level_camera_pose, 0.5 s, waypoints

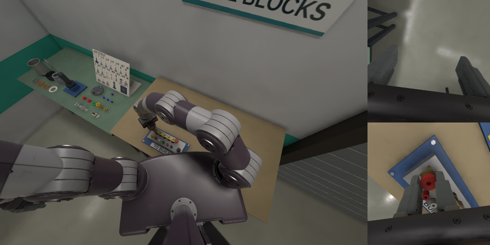R -202 753 363, 0 100 0, 81 0 59, 25. L -490 548 6, 1 100 0, -37 1 -93, 94. Base. Camera 857, 0 89 46, 100 0 0
R450688341500600500581500559025 L378637251501600500463501407094 B500500500

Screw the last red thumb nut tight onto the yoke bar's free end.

R450690341500600500581500559000 L377637251
